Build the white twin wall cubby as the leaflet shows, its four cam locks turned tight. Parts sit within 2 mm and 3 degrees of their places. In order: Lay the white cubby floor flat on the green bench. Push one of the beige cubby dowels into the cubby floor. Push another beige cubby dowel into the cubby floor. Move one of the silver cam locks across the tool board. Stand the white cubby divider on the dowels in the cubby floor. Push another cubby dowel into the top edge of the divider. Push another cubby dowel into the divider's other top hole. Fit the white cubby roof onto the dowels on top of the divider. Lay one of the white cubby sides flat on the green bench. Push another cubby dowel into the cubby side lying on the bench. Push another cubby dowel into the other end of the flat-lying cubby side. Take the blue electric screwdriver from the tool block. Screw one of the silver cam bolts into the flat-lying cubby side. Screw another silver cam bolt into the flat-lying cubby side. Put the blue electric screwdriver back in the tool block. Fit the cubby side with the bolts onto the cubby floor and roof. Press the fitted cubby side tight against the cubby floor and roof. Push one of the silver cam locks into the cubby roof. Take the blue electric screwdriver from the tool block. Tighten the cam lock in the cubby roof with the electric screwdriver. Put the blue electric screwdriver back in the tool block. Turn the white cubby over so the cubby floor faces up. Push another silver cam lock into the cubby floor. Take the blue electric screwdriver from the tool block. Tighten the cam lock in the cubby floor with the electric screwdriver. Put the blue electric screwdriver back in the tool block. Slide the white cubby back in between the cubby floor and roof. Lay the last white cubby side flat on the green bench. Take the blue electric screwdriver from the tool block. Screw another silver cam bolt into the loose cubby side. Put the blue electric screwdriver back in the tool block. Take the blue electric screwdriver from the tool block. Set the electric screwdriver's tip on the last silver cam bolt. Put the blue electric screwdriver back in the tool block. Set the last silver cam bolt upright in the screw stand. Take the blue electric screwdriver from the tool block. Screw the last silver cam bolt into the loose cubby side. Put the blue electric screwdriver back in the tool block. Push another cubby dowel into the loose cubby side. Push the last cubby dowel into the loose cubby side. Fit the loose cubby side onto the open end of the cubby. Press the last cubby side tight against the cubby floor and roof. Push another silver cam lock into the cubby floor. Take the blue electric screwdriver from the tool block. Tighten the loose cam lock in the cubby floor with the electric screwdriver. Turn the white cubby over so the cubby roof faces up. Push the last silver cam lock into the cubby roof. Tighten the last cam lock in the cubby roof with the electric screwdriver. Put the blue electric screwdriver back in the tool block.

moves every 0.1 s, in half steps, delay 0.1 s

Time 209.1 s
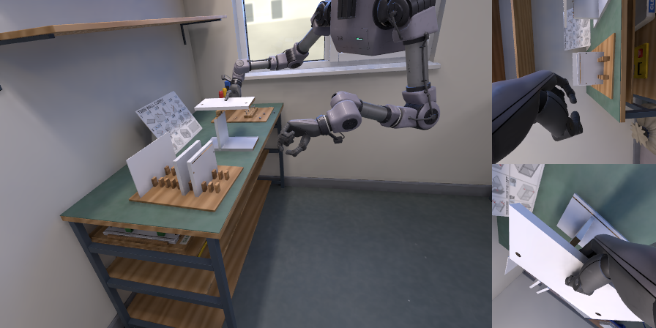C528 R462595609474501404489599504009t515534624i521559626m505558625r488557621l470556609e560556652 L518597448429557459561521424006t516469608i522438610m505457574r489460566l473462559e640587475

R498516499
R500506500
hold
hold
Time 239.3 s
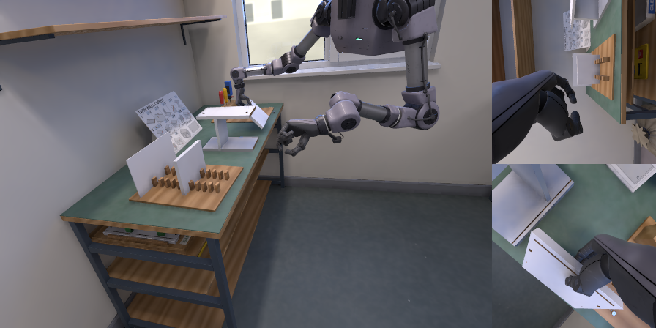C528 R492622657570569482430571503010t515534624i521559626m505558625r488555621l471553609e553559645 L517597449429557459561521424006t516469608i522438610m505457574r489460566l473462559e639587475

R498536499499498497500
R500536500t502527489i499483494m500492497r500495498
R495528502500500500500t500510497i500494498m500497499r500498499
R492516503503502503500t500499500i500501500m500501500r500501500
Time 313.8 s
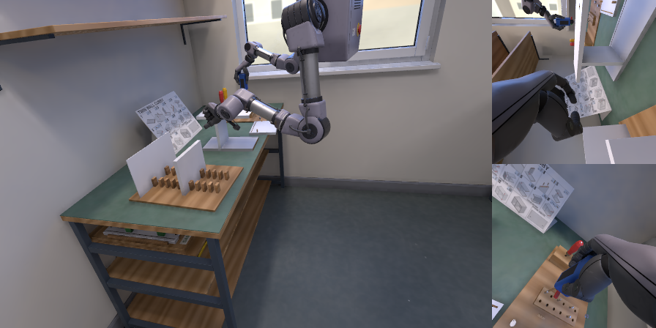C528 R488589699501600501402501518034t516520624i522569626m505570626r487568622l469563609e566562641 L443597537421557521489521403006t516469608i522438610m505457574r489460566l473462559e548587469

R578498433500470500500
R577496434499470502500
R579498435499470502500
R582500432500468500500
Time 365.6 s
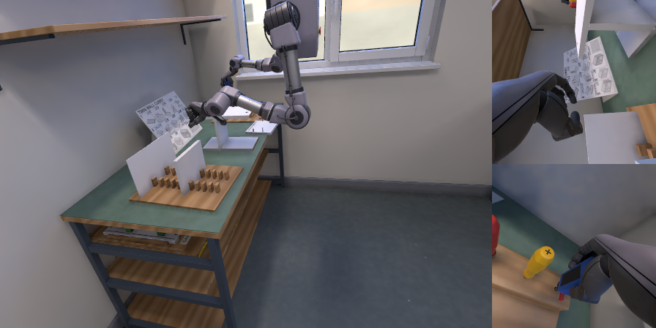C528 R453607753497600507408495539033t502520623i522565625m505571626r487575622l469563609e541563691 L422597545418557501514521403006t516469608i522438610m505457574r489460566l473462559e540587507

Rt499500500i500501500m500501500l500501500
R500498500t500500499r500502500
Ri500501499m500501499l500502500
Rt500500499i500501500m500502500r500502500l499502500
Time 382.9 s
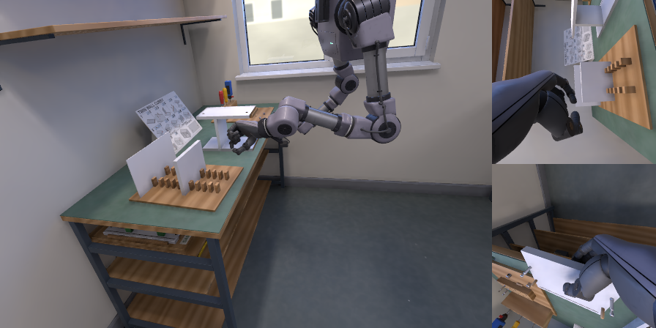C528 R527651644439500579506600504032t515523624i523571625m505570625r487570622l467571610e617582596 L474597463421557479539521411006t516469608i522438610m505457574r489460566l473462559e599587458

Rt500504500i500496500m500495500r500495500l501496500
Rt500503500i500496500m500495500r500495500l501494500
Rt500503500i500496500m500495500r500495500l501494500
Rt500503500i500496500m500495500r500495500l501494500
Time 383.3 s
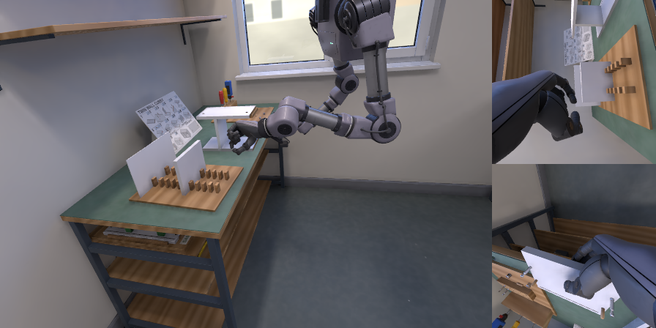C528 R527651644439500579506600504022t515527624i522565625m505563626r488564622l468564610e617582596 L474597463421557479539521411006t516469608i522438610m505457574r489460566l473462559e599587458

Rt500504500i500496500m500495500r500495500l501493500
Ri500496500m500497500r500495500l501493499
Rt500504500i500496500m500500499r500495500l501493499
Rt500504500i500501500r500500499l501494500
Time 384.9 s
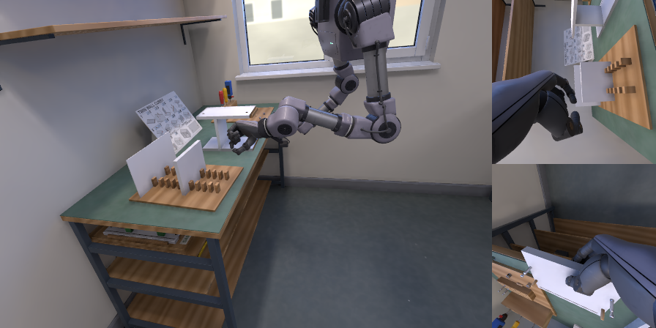C528 R527651644439500579506600505010t515535624i522560625m505559625r488558622l470556610e616582595 L474597463421557479539521411006t516469608i522438610m505457574r489460566l473462559e599587458

R500468500
R499458502
R497456501
R497462501
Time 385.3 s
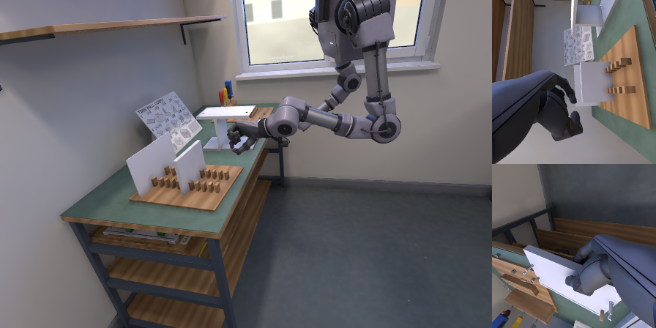C528 R527643644439501579506600504010t516535624i522560625m505559625r488557621l470554609e620580596 L474597463421557479539521411006t516469608i522438610m505457574r489460566l473462559e599587458

R500468500
R500476500
R500486500
R497494501
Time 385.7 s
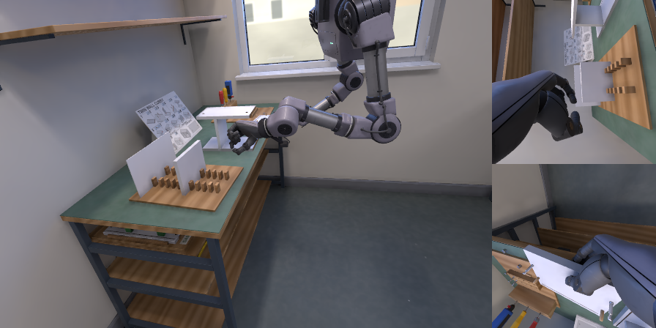C528 R528639644439501579506600504010t516535624i522560625m505559625r488557621l470554609e622579596 L474597463421557479539521411006t516469608i522438610m505457574r489460566l473462559e599587458

Rt504536481m500488494l499499500
hold
R500498500
hold
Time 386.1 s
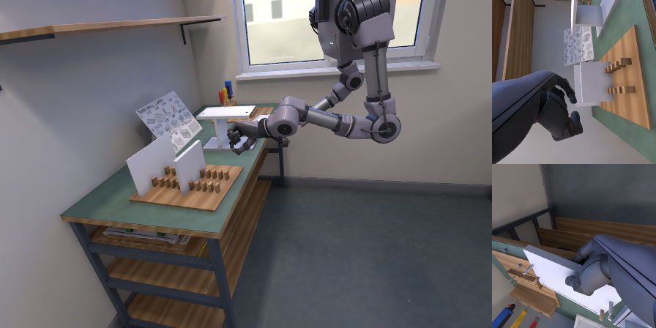C528 R527638644439500579506600504010t515535624i522560625m505559625r488557621l470555609e622579596 L474597463421557479539521411006t516469608i522438610m505457574r489460566l473462559e599587458

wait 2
R481460503499500517500
R464420504499500530500
R454402507497502533500
R455402505496502535500
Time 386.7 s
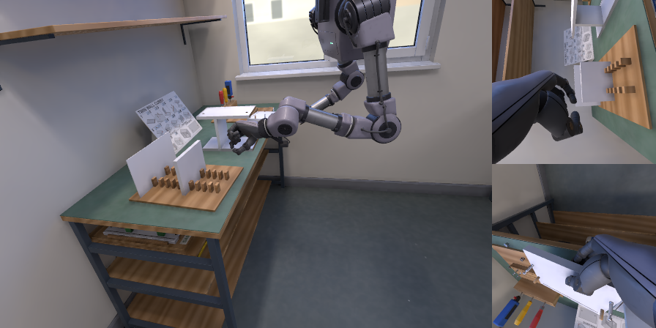C528 R523628645440494580493600503010t515534624i522560625m505559625r488557621l470554609e624577600 L474597463421557479539521411006t516469608i522438610m505457574r489460566l473462559e599587458

R454402502498502536500l499499500
R455402505498502536500l499500500
R455402505498500536500
R455402505499500534500
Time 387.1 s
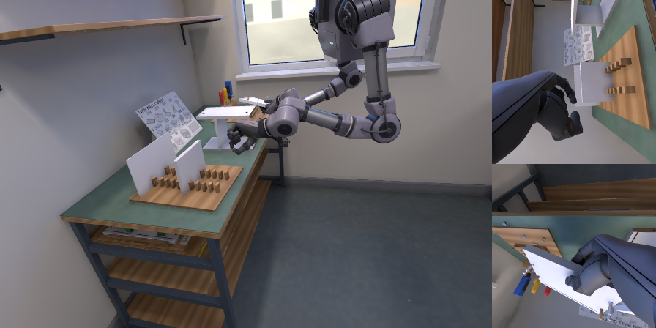C528 R513606645444482581468595499010t515534624i522560625m505559625r488557621l470555610e622576606 L474597463421557479539521411006t516469608i522438610m505457574r489460566l473462559e599587458

R455404503499502534500l499499499
R454404502498502536500r500495498l499498499
R453402504498502536500l499498499
R455404505497502533500l499500500
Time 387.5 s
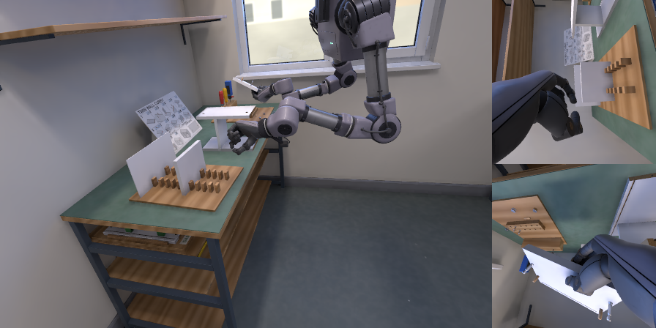C528 R503585646451470582445583498010t515534624i522560625m505559625r488557621l470554609e615578612 L474597463421557479539521411006t516469608i522438610m505457574r489460566l473462559e599587458

R455404505497500533500l498500500
R453404504499500534500l498500500
R455404505499502534500l498500500
R455408503497502533500
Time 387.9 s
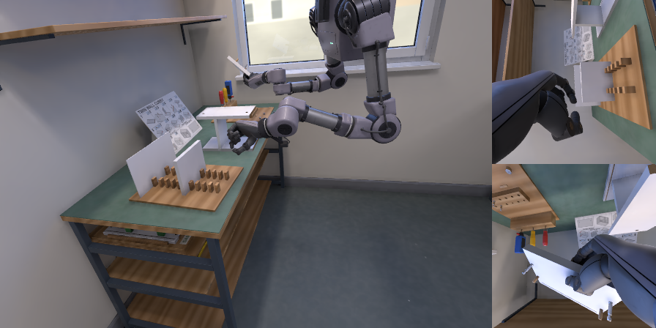C528 R494565647461462584426568496010t515534624i522560625m505559625r488557621l470555609e604580617 L474597463421557479539521411006t516469608i522438610m505457574r489460566l473462559e599587458

R471440501498500521500
R491478501501500509500
hold
hold
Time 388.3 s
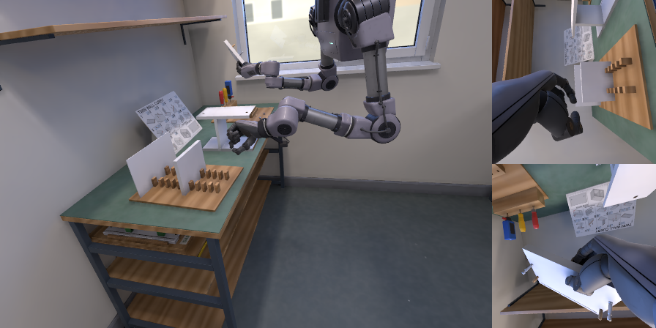C528 R490554647466459585418557495010t515534624i522560625m505559625r488557621l470555609e599580617 L474597463421557479539521411006t516469608i522438610m505457574r489460566l473462559e599587458

hold
hold
R497500501
hold
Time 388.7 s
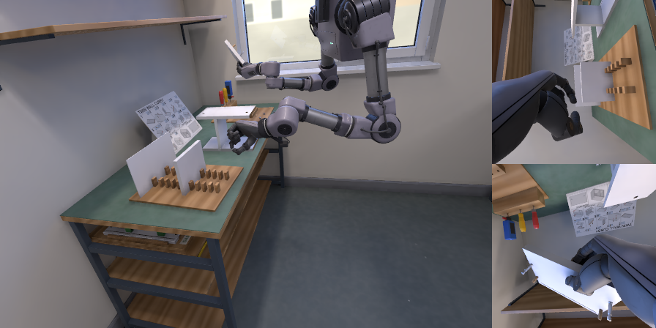C528 R490555647466459584418557495010t515534624i522560625m505559625r488557621l470555609e599580617 L474597463421557479539521411006t516469608i522438610m505457574r489460566l473462559e599587458

hold
hold
hold
B501501506
B503504516
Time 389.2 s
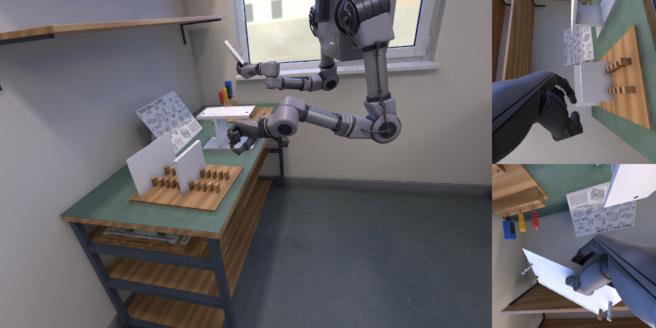C528 R489555647466459584418557495010t515534624i522560625m505559625r488557621l470555609e598581617 L474597463421557479539521411006t516469608i522438610m505457574r489460566l473462559e599587458

Rl500499500 B506507528
B508510539
Rt503535482 B509513549
B510515559
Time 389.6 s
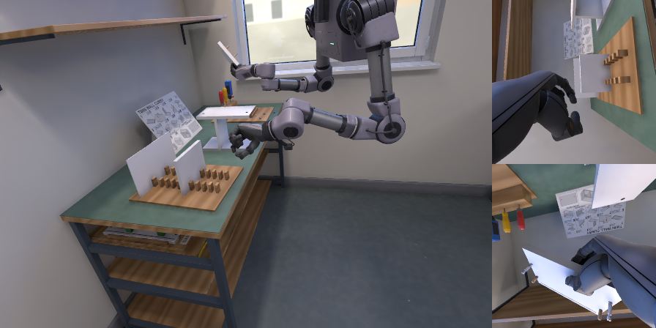C528 R476555634458459581419557488010t515534624i522560625m505559625r488557621l470555609e585581613 L478597449423557471548521415006t516469608i522438610m505457574r489460566l473462559e604587455

B511517567
B512518571
B513520575
B513520577
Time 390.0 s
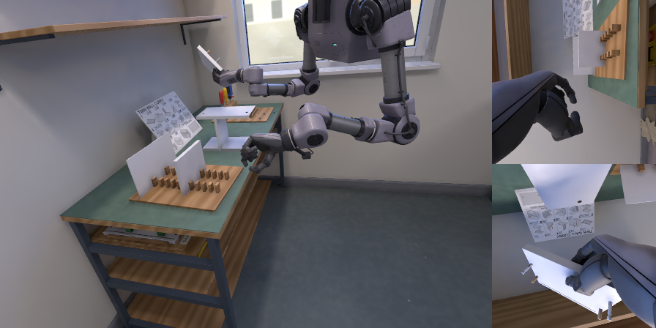C528 R452555600443459571423557472010t515534624i522560625m505559625r488557621l470555609e562581601 L492597420430557457564521426006t516469608i522438610m505457574r489460566l473462559e614587450

B513521579
B513520578
B513520576
B512518570
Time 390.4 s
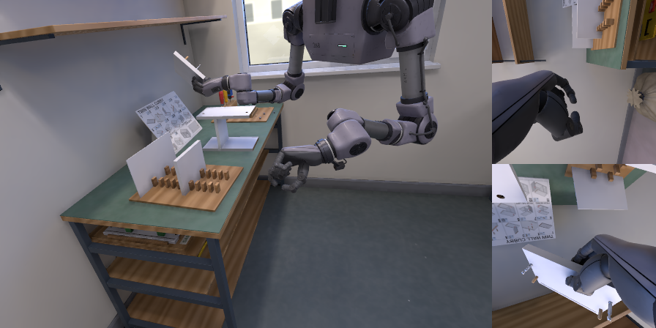C528 R434555556428459556432557455010t515534624i522560625m505559625r488557621l470555609e541581583 L514597390442557442579521443006t516469608i522438610m505457574r489460566l473462559e626587448

B511516562
B510514555
B508512546
B506509536
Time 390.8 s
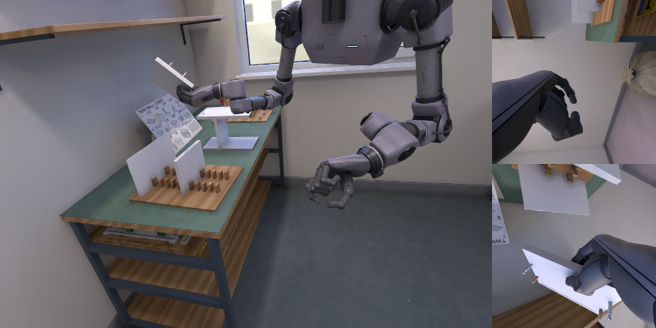C528 R427555520419459542441557443010t515534624i522560625m505559625r488557621l470555609e528581567 L536597371454557432588521458006t516469608i522438610m505457574r489460566l473462559e635587448

B504506523
R498498504502500501500 B502503512
hold
hold
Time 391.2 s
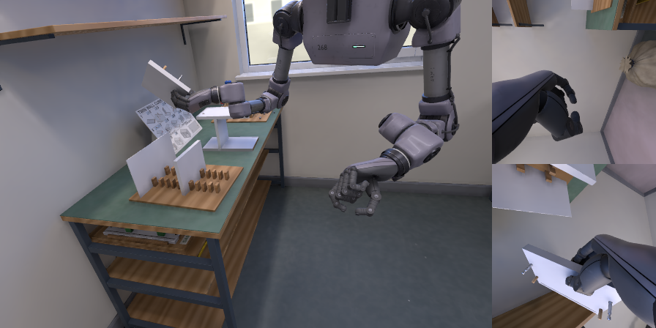C528 R426555507417458537445558440010t515534624i522560625m505559625r488557621l470555609e525581562 L544597365458557429591521464006t516469608i522438610m505457574r489460566l473462559e638587449

hold
Rt504535482l500498499
hold
hold
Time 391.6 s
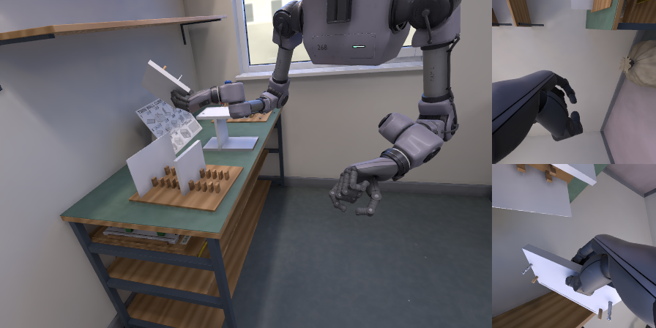C528 R426555508417458537445558440010t515534624i522560625m505559625r488557621l470555609e525581563 L544597366458557429591521464006t516469608i522438610m505457574r489460566l473462559e637587449

R494516526490512502500m500488494l499500500
R488532549480522502500
R486538561477526503500
R486538561476528505500
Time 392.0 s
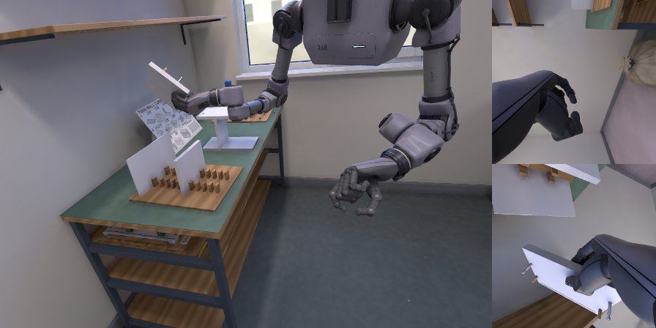C528 R425560515421462549438552441010t515534624i522560625m505559625r488557621l470555609e523578566 L544597366458557429591521464006t516469608i522438610m505457574r489460566l473462559e637587449

R486540559476528505500
R486538559477526503500
R486538561475526503500
R485538563475528503500
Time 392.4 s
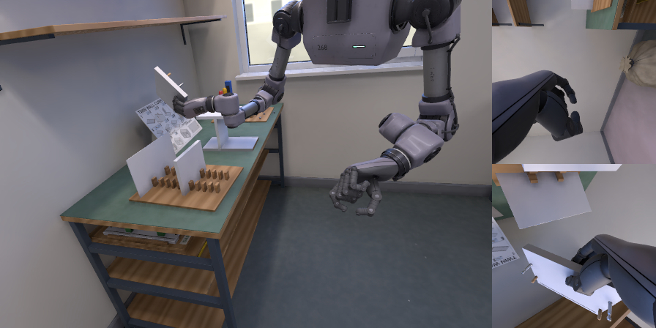C528 R422568529434471569426540446010t515534624i522560625m505559625r488557621l470555609e519576569 L544597366458557429591521464006t516469608i522438610m505457574r489460566l473462559e637587449

R486540561477528503500
R486538561477528503500
R485540563475528503500
R485538563477528503500
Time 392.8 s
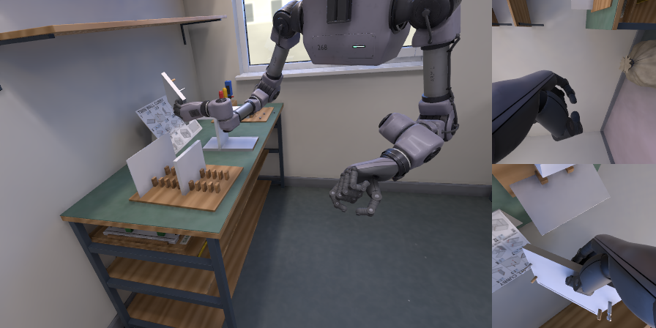C528 R420578543451484586415530457010t515534624i522560625m505559625r488557621l470555609e515573571 L544597366458557429591521464006t516469608i522438610m505457574r489460566l473462559e637587449

R485538563477526503500
R485538563475526503500
R486536561477526503500
R485536563477528503500
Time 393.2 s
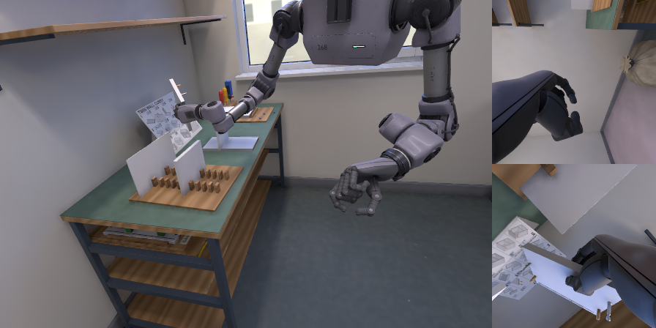C528 R417587557469500595407521470010t515534624i522560625m505559625r488557621l470555609e510570574 L544597366458557429591521464006t516469608i522438610m505457574r489460566l473462559e637587449

R485536563477526503500
R485536563477526503500
R484538565477528503500
R484536565477526503500
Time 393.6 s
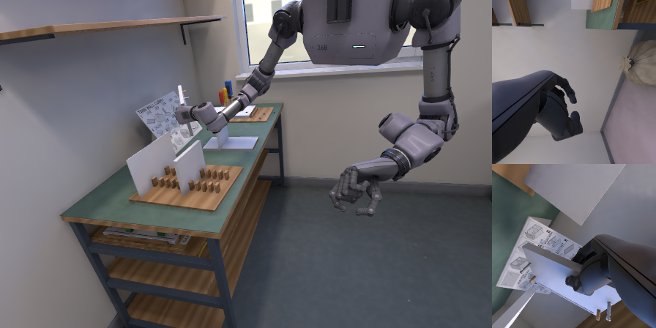C528 R415596571489517598402515486010t515534624i522560625m505559625r488557621l470555609e504565576 L544597366458557429591521464006t516469608i522438610m505457574r489460566l473462559e637587449

R484536565477526503500
R484536565477526503500
R485536563477526503500
R486536566475526503500
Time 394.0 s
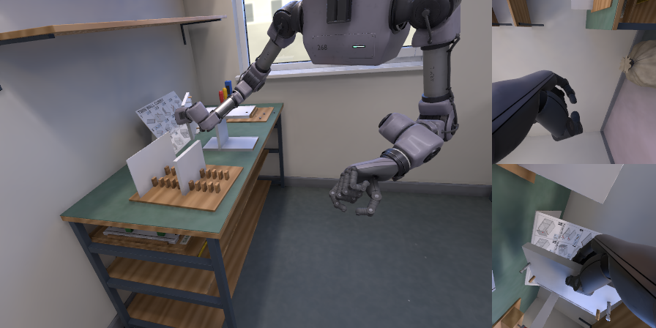C528 R412605585508534594401512504010t515534624i522560625m505559625r488557621l470555609e499561577 L544597366458557429591521464006t516469608i522438610m505457574r489460566l473462559e637587449

R486536566477526503500
R487536564480524502500
R489538547484518502500
R494538530488512502500
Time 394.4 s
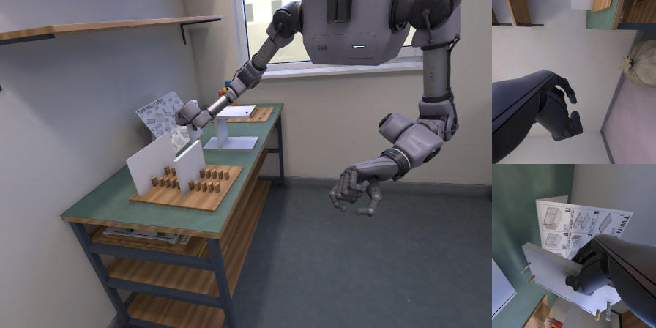C528 R410614598524550583403512521010t515534624i522560625m505559625r488557621l470555609e495558576 L544597366458557429591521464006t516469608i522438610m505457574r489460566l473462559e637587449

R499538513
R501534503
R503522499
R501512498
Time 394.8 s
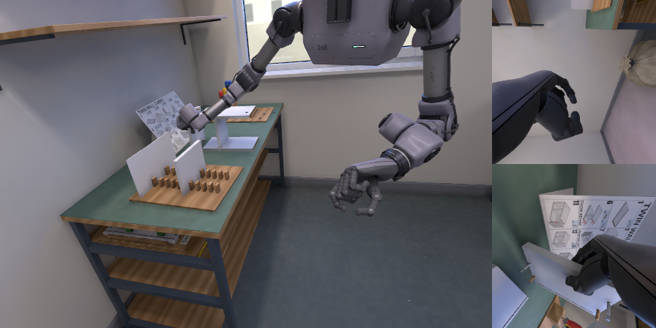C528 R410622601527553580404513524010t515534624i522560625m505559625r488557621l470555609e495562572 L544597366458557429591521464006t516469608i522438610m505457574r489460566l473462559e637588449

hold
R500500500
R500500500501500498500
hold
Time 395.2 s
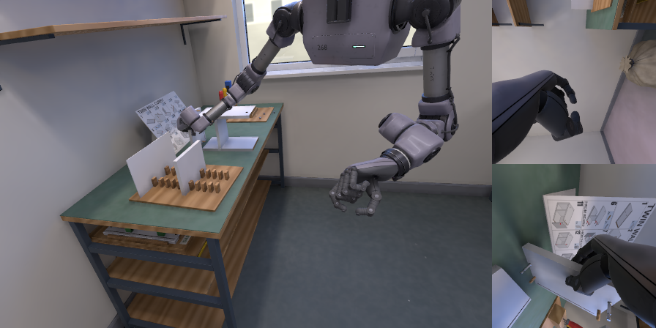C528 R410623601527553580404513524010t515534624i522560625m505559625r488557621l470555609e495563571 L544597366458557429591521464006t516469608i522438610m505457574r489460566l473462559e637587449

hold
hold
R500498500
R501498498502500501500
R505502498506498500500
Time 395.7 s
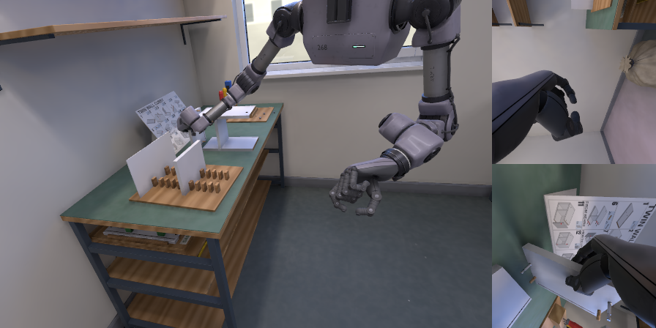C528 R410623601527553580404513524010t515534624i522560625m505559625r488557621l470555609e495563571 L544597366458557429591521464006t516469608i522438610m505457574r489460566l473462559e637587449

R512508496511496500500
R515510495512494498500
R512510496511496500500
R505510498506498500500t504534483i498480492m500487493
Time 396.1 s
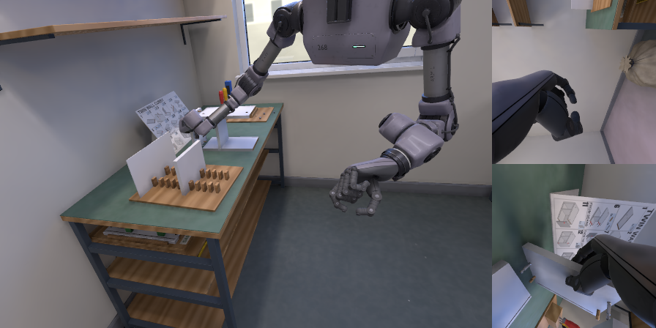C528 R413625600524547585403511522010t515534624i522560625m505559625r488557621l470555609e497566569 L544597366458557429591521464006t516469608i522438610m505457574r489460566l473462559e637587449

R503508499
hold
R501504498
hold
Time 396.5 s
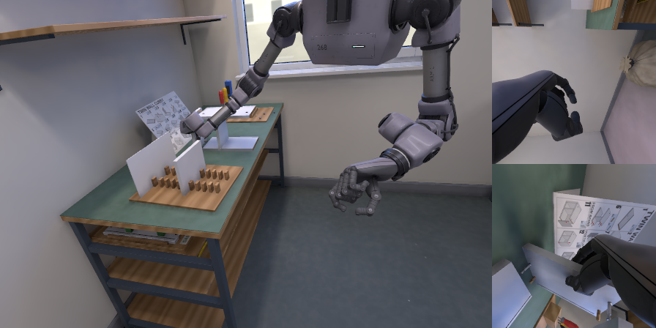C528 R413626600524546585403511522010t515534624i522560625m505559625r488557621l470555609e498567569 L544597366458557429591521464006t516469608i522438610m505457574r489460566l473462559e637587449

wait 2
R503504497
R506504496
R507502494500498500500
R509502495
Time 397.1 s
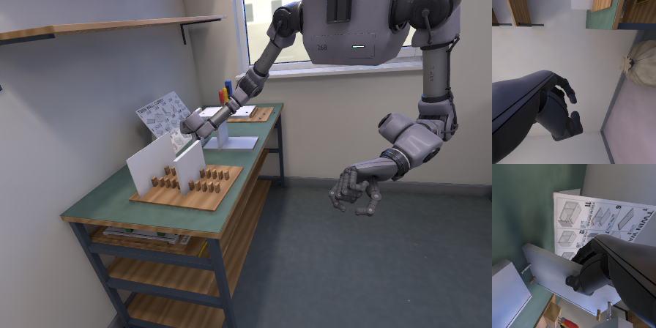C528 R413626600524546586403510521010t515534624i522560625m505559625r488557621l470555609e498567569 L544597366458557429591521464006t516469608i522438610m505457574r489460566l473462559e637587449

R508502497
R509502495
R510502496
R512504498
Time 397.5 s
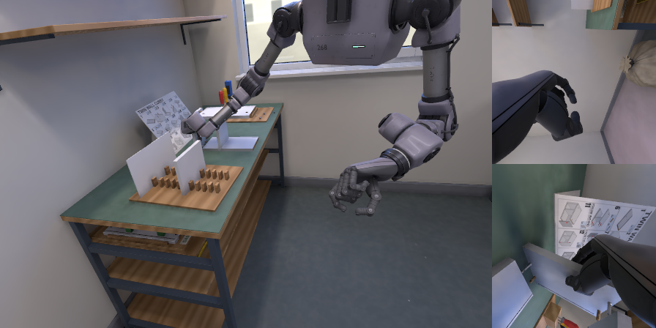C528 R415625599523546586403510521010t515534624i522560625m505559625r488557621l470555609e499566571 L544597366458557429591521464006t516469608i522438610m505457574r489460566l473462559e637587449

R510504498
R512502496
R512502496
R510502496
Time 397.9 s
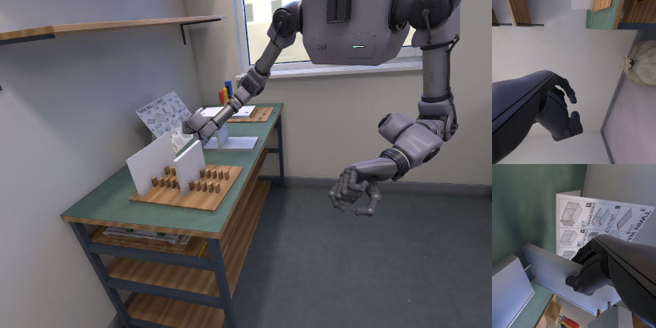C528 R416626599523546586403510520010t515534624i522560625m505559625r488557621l470555609e501566572 L544597366458557429591521464006t516469608i522438610m505457574r489460566l473462559e637587449

R508502497
hold
hold
hold
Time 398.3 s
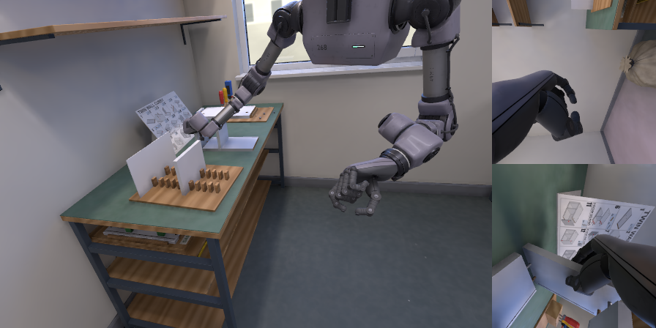C528 R417626598523546586403510520010t515534624i522560625m505559625r488557621l470555609e501566573 L544597366458557429591521464006t516469608i522438610m505457574r489460566l473462559e637587449

hold
R500500500
R498500499
R498498499
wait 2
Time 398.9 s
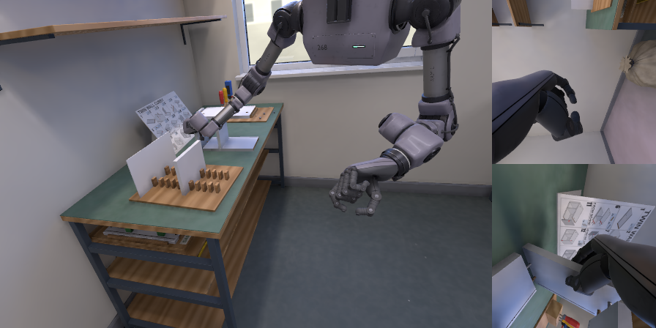C528 R417625598523546586403511521010t515534624i522560625m505559625r488557621l470555609e501566573 L544597366458557429591521464006t516469608i522438610m505457574r489460566l473462559e637588449

R498500499t501518494i499490497m500493497r500497499
Rt500501500i500499500m500499500r500499500
Rt500499500i500501500m500501500r500501500l500501500
hold
Rt500501499i500501500m500501500r500502500l500502500
Rt500500499i500501500m500502500r500502500l500502500
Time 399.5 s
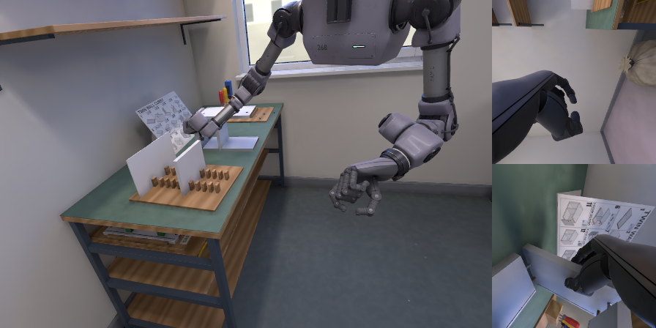C528 R417625598523546586403511521014t515531624i522561625m505560625r488558621l470556609e501566572 L544597366458557429591521464006t516469608i522438610m505457574r489460566l473462559e637587449

Rt500496499i501505500m500505500r500505500l499506500
Rt500492500i501509500m500508500r499510500l498511501
Rt500489500i501511500m500511500r499512500l498510501
Rt500492501r499510500l498510501
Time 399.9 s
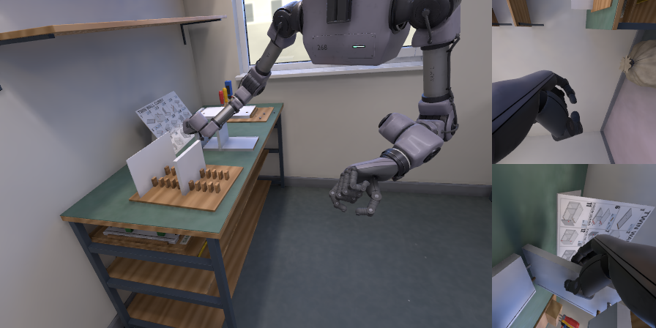C528 R417625598523546586403511521029t515524624i522570625m505568625r487567621l468566610e501566572 L544597366458557429591521464006t516469608i522438610m505457574r489460566l473462559e637587449

Rl498508500
Ri500501500m500502500
hold
Rt500501500
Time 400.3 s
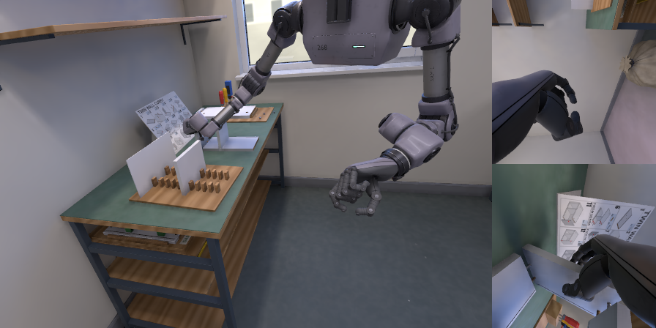C528 R417625598523546586403511521037t515521624i523573625m505573625r487573621l466574610e501566572 L544597366458557429591521464006t516469608i522438610m505457574r489460566l473462559e637587449

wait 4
R502500501
hold
R502500501
hold
hold
